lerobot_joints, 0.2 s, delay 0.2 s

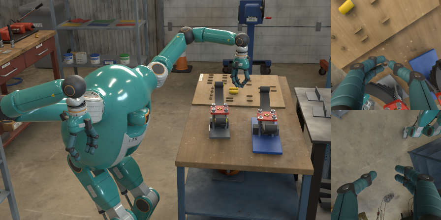R joints 115 136 -63 122 121 -108 -71, 267 -460 233, 0 0 -100, 0 100 0, 40, tips 0 -29 145, 12 28 146, -12 28 146. L joints 82 122 -59 94 -67 88 -14, 384 570 148, 0 1 -100, 98 -21 0, 6, tips 0 13 145, 12 -9 146, -12 -10 146. Torso joints 383. Base. Camera 1116 -1247 886, -50 76 -41, 84 54 -4
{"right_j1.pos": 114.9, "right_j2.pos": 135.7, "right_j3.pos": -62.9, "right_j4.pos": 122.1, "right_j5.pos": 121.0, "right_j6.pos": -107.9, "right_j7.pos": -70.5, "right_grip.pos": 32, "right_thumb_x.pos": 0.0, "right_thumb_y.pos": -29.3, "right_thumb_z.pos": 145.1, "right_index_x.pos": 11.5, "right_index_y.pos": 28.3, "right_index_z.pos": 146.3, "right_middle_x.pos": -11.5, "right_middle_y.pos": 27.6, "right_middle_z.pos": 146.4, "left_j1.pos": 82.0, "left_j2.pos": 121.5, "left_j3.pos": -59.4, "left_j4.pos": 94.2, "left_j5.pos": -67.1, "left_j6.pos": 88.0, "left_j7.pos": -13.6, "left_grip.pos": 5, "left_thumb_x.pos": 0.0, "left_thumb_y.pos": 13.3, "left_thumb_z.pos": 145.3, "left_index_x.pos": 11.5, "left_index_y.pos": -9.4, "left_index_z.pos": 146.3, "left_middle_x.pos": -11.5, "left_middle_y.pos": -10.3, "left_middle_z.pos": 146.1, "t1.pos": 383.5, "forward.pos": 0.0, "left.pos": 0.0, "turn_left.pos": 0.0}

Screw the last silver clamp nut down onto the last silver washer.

{"right_j1.pos": 114.9, "right_j2.pos": 135.7, "right_j3.pos": -62.9, "right_j4.pos": 122.1, "right_j5.pos": 121.0, "right_j6.pos": -107.8, "right_j7.pos": -70.6, "right_grip.pos": 32, "right_thumb_x.pos": 0.0, "right_thumb_y.pos": -29.3, "right_thumb_z.pos": 145.1, "right_index_x.pos": 11.5, "right_index_y.pos": 28.4, "right_index_z.pos": 146.2, "right_middle_x.pos": -11.5, "right_middle_y.pos": 27.3, "right_middle_z.pos": 146.5, "left_j1.pos": 83.6, "left_j2.pos": 107.6, "left_j3.pos": -46.6, "left_j4.pos": 94.0, "left_j5.pos": -73.5, "left_j6.pos": 98.2, "left_j7.pos": 45.3, "left_grip.pos": 0, "left_thumb_x.pos": 0.0, "left_thumb_y.pos": 0.5, "left_thumb_z.pos": 140.1, "left_index_x.pos": 11.5, "left_index_y.pos": 0.6, "left_index_z.pos": 142.3, "left_middle_x.pos": -11.5, "left_middle_y.pos": -1.6, "left_middle_z.pos": 142.6, "t1.pos": 383.5, "forward.pos": 0.1, "left.pos": -0.1, "turn_left.pos": 0.0}
